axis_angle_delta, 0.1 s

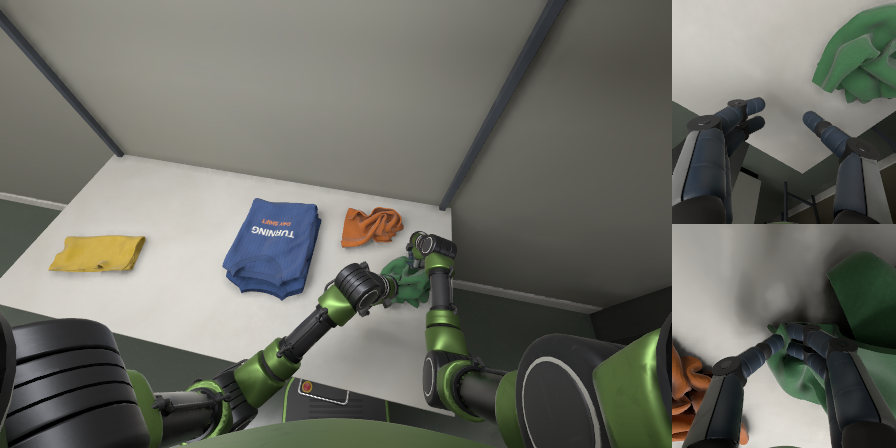R 534 -279 819, 1 0 -100, -98 -18 -1, 1, tips 0 -8 145, 12 10 146, -12 9 145. L 330 -110 962, 0 0 -100, 39 -92 0, 41, tips 0 30 145, 12 -29 147, -12 -29 147. Base. Head 0 57. Camera 102 0 1740, 54 0 -84, 0 -100 0

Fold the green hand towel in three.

right position: -0.3 0.0 -0.4; rotation: -0.08 0.99 0.12 0.3; gripper: 0.0; thumb: 0.0 2.7 -1.7; index: 0.0 -2.3 -1.1; middle: 0.0 -2.0 -1.0
left position: 0.0 0.0 0.0; gripper: 4.2; thumb: 0.0 0.0 0.0; index: 0.0 0.0 0.0; middle: 0.0 0.0 0.0
base: 0.0 0.0 0.0
